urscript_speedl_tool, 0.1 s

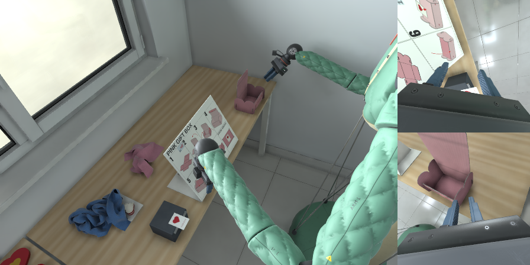R 325 919 1348, -69 72 -9, -15 -2 99, 24. L -66 899 609, -13 99 2, 46 8 -88, 70. Base. Camera 1802, -7 70 71, 100 10 0

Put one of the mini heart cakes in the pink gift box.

speedl(in_tool([0.008, 0.002, -0.003, 0.07, -0.10, -0.08]), a=5) # right
rq_move(199) # right
speedl(in_tool([-0.204, 0.071, 0.025, 0.00, -0.18, 0.20]), a=5) # left
rq_move(93) # left
set_base([0.000, 0.000, 0.00])
